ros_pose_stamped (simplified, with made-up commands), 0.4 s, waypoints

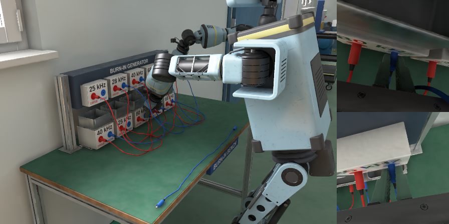R 657 -284 249, 51 0 -86, -1 -100 0, 11. L 638 -2 53, 48 -16 -86, 0 -98 18, 11. Base. Camera -229 1218 624, 49 -80 -35, -86 -52 0
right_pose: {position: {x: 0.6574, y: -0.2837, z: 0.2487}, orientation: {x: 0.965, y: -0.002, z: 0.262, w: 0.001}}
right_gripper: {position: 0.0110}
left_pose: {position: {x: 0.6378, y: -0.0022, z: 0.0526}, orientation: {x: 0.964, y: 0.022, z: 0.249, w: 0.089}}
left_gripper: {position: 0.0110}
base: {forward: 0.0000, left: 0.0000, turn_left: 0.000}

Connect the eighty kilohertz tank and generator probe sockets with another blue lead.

right_pose: {position: {x: 0.6555, y: -0.2839, z: 0.2486}, orientation: {x: 0.965, y: -0.002, z: 0.263, w: 0.000}}
right_gripper: {position: 0.0260}
left_pose: {position: {x: 0.6367, y: -0.0018, z: 0.0535}, orientation: {x: 0.964, y: 0.021, z: 0.251, w: 0.090}}
left_gripper: {position: 0.0260}
base: {forward: -0.0006, left: 0.0001, turn_left: 0.000}
